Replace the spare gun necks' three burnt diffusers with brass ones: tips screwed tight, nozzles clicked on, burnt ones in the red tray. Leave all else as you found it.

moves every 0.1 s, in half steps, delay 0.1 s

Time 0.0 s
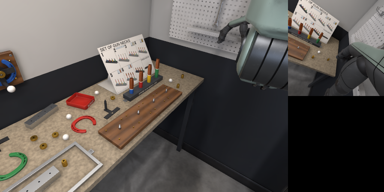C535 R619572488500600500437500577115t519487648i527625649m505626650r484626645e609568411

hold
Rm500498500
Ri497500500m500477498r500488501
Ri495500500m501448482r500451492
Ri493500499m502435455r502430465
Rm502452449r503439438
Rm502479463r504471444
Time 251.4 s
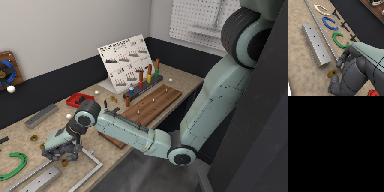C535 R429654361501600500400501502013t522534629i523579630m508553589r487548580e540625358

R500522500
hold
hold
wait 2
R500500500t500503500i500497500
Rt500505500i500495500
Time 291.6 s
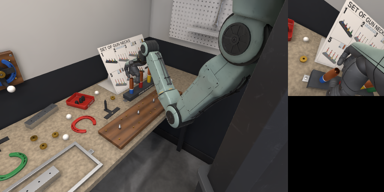C535 R488628482500600500443500582028t522524628i522589631m508552589r487548579e542617396

R514440475500506500500
R522440460500506500500
R528448452498506499500
R528462454498504499500
R524474460
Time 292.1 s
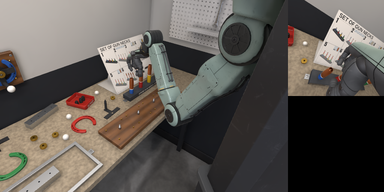C535 R493613473500600500447499585028t522524628i522589631m508552589r487548579e542617396

R518486470498502499500
R513494480498504499500
R507498490
R501500498500500500500
R500500500
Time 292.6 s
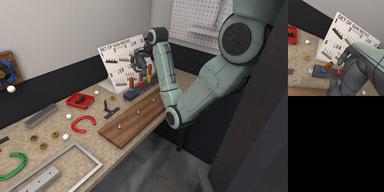C535 R497610467500600500449500586028t522524628i522589631m508552589r487548579e543618394

hold
hold
hold
hold
hold
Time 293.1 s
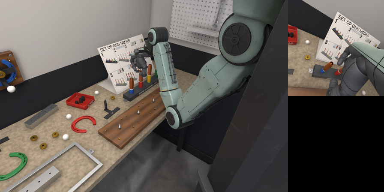C535 R497610467500600500449500586028t522524628i522589631m508552589r487548579e543618394

hold
hold
hold
hold
hold
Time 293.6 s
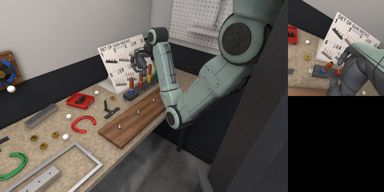C535 R497610467500600500449500586028t522524628i522589631m508552589r487548579e543618394

done
